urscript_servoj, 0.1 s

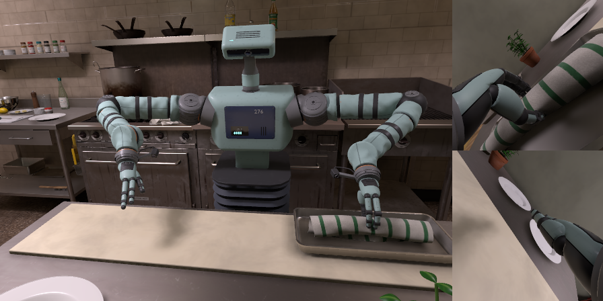R joints 61 90 -60 119 67 -42 57, 526 -282 97, 24 9 -97, 91 32 25, 23, tips 46 87 62, 22 120 82, 3 126 89. L joints 48 94 -62 129 23 -52 108, 500 329 59, 43 -1 -91, -91 1 -43, 35, tips 12 -13 105, 18 -60 106, 3 -61 106. Torso joints 244. Base. Camera 1187 98 477, -93 -17 -32, -16 99 -4
servoj([1.0732, 1.5706, -1.0396, 2.0801, 1.1778, -0.7250, 0.9891]) # right
rq_move(181) # right
set_thumb([0.046, 0.087, 0.062]) # right
set_index([0.022, 0.120, 0.082]) # right
set_middle([0.003, 0.126, 0.089]) # right
servoj([0.8450, 1.6459, -1.0754, 2.2556, 0.3982, -0.9145, 1.8872]) # left
rq_move(145) # left
set_thumb([0.012, -0.013, 0.105]) # left
set_index([0.018, -0.060, 0.106]) # left
set_middle([0.003, -0.061, 0.106]) # left
set_torso([0.244])
set_base([0.000, 0.000, 0.0000])

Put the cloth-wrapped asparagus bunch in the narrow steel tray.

servoj([1.0731, 1.5689, -1.0403, 2.0777, 1.1783, -0.7246, 0.9875]) # right
set_thumb([0.047, 0.088, 0.063]) # right
set_index([0.023, 0.120, 0.082]) # right
set_middle([0.003, 0.127, 0.087]) # right
servoj([0.9205, 1.6673, -1.1164, 2.2618, 0.6439, -0.9166, 1.7280]) # left
rq_move(194) # left
set_thumb([0.014, -0.040, 0.098]) # left
set_index([0.017, -0.043, 0.100]) # left
set_middle([0.004, -0.050, 0.102]) # left
